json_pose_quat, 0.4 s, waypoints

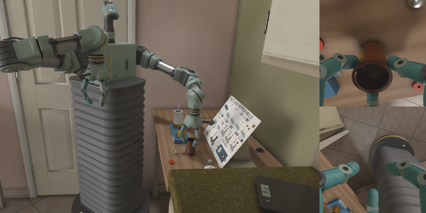R 299 -330 324, 0 0 -100, -95 31 0, 43, tips 0 -30 147, 26 14 146, -26 15 146. L 547 45 70, 0 1 -100, 81 -59 -1, 45, tips 0 30 146, 27 -15 146, -26 -15 146. Base. Camera 975 -903 605, -52 79 -33, 82 56 4
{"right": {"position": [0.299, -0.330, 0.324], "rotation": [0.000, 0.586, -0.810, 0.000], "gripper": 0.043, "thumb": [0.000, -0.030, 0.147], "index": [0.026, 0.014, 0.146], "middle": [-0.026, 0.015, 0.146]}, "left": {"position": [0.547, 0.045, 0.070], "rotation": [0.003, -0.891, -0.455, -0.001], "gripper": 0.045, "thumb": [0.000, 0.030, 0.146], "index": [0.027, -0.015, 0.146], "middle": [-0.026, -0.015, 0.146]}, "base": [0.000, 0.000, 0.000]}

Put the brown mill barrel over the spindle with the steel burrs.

{"right": {"position": [0.299, -0.329, 0.325], "rotation": [0.002, 0.586, -0.810, -0.005], "index": [0.026, 0.015, 0.147], "middle": [-0.026, 0.015, 0.147]}, "left": {"position": [0.544, 0.049, 0.128], "rotation": [0.002, -0.889, -0.459, 0.003], "gripper": 0.030, "thumb": [0.000, 0.015, 0.140], "index": [0.008, -0.004, 0.138], "middle": [-0.006, -0.004, 0.137]}}
